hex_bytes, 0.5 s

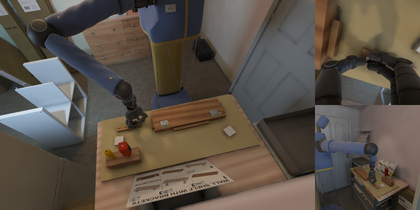R -197 882 463, 0 100 -2, -87 -1 -50, 1, tips 0 -13 158, 15 11 160, -15 10 159. Camera 914, -6 82 57, 100 7 0

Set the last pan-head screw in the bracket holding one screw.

8367816BE800800800FF5800800800800800800800800800
